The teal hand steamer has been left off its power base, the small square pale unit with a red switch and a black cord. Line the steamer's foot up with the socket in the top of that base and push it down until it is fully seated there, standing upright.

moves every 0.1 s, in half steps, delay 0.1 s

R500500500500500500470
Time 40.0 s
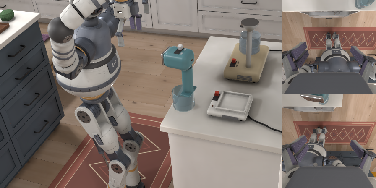C535 R465675597500600500462500407120e410651577 L488675659500600500462500408120e473646719

R502506498500498494500
R505518492499494486500
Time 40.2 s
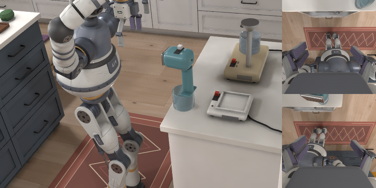C535 R465676597500600500462500407120e410651577 L488675659500600500462500408120e473646719

R509530485498490476500
R513540481498488468500e458536449
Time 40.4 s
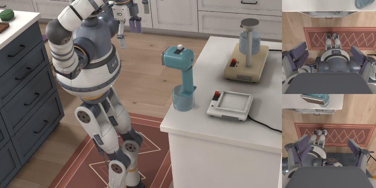C535 R466678596505600499464501407098e409652575 L488675659500600500462500408120e473646719

R517544481499486462500e460552437
R519546479499486462500e462562434
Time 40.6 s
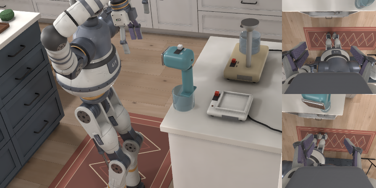C535 R468682594517599499469504405090e405655571 L488676659500600500462500408120e473646719

R519546479499486460500e466570436
R519546479497486460500e464574440
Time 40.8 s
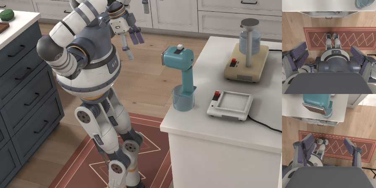C535 R470686592529596500474508404090e401661564 L488675659500600500462500408120e473646719

R519546481497486462500e466580444
R519544481497486462500e469582452
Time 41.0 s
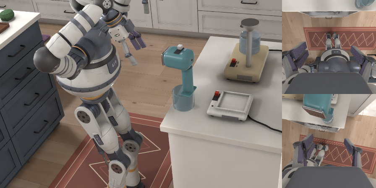C535 R471691590542591500480510403090e398668558 L488675659500600500462500408120e473646719

R521548481499484462500e465592454
R521546481497484460500e458588465
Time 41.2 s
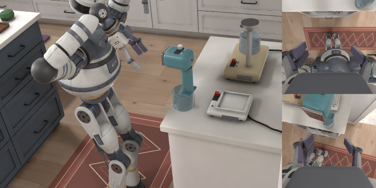C535 R473696588553585502486511402090e395676553 L488676659500600500462500408120e473646719

R521544481497486462500e450584473
R521544483497486462500
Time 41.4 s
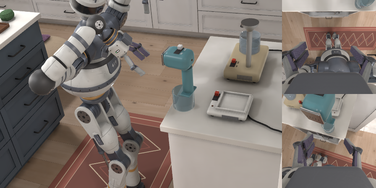C535 R476700586564577505493512401090e391685550 L488675659500600500462500408120e473646719

R523546484499486462500
R525544484497484462500
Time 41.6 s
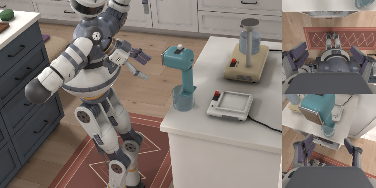C535 R478705585575566508500512401090e384697547 L488676659500600500462500408120e473646719

R525542484497486462500
R527542486497486462500
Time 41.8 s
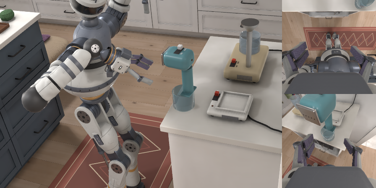C535 R480708584580558511506511401090e381700547 L488675659500600500462500408120e473646719

R531540488497486462500
R533540490497484460500
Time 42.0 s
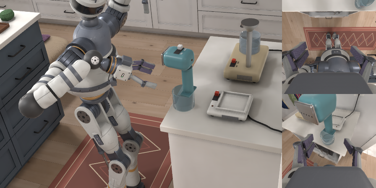C535 R483712582587548514511509401090e376707548 L488675659500600500462500408120e473646719

R538536491497486460500
R540532493499486462500
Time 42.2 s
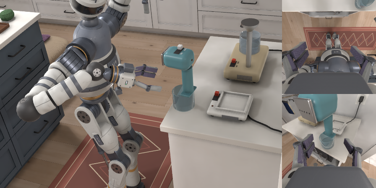C535 R486716582591536519518506402090e373712549 L488675659500600500462500408120e473646719

R540526497498488466500
R536518502498490472500
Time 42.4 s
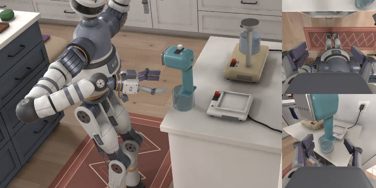C535 R490719581594524523523503403090e372714549 L488675659500600500462500408120e473646719

R524512504499492482500
hold
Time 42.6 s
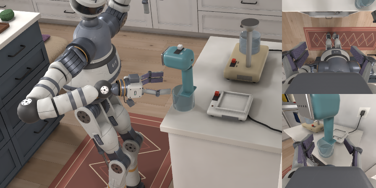C535 R493720582595516526526500403090e373713549 L488675659500600500462500408120e473646719

hold
hold
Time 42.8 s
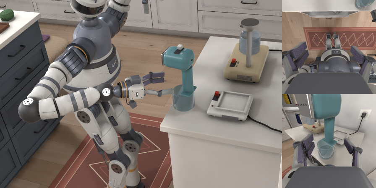C535 R494720582595514527528500404090e374713548 L488675659500600500462500408120e473646719

hold
hold
R524504504
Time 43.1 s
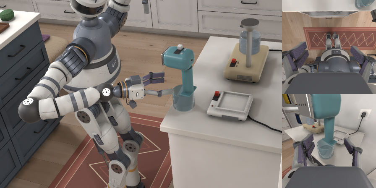C535 R494721582595514527527500404090e374713548 L488675659500600500462500408120e473646719

R547508511
R563510518
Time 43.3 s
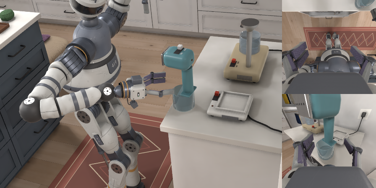C535 R497721582595514527527500404090e376712548 L488675659500600500462500408120e473646719

R567510520
R567508520500502498482
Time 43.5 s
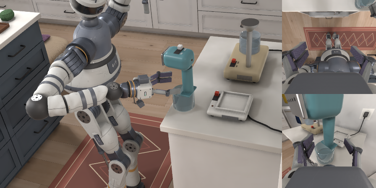C535 R503722584595514527528500404090e383708546 L488676659500600500462500408120e473646719

R565508520
R557508516
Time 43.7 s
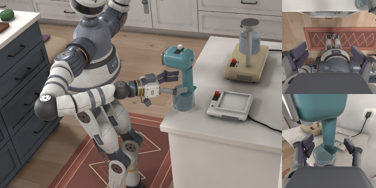C535 R510723586595514527527500404090e391709545 L488675659500600500462500408120e473646719

R543506511500500500500
R526504506
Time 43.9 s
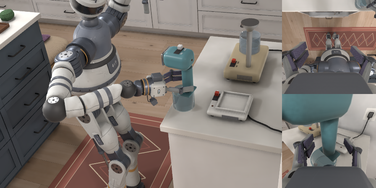C535 R515724588595514527527500404083e397711544 L488675659500600500462500408120e473646719

R512502503
hold
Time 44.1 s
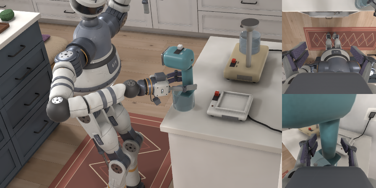C535 R517724588595514527527500404072e401711544 L488675659500600500462500408120e473646719

hold
R500500500500500500460
R500500500500500500460
R500500500500500500460
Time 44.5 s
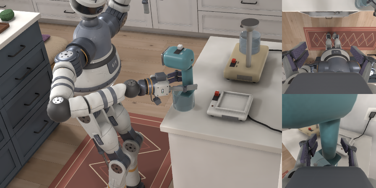C535 R517724588595514527527500404072e401712544 L488675659500600500462500408120e473646719

hold
R500500500500500500461
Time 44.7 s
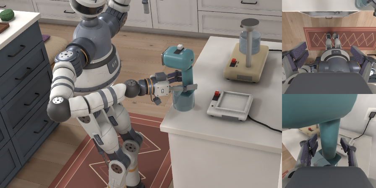C535 R517724588595514527527500404063e401712544 L488675659500600500462500408120e473646719

hold
hold
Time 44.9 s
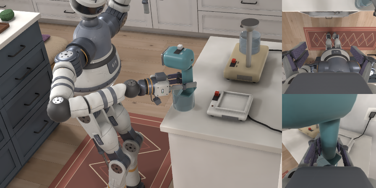C535 R517724588595514527527500404040e401712544 L488675659500600500462500408120e473646719

hold
hold
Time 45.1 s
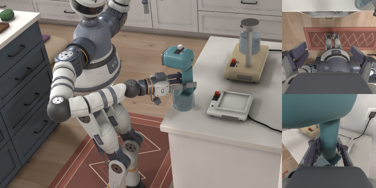C535 R517724588595514527527500404040e401712544 L488675659500600500462500408120e473646719

hold
hold
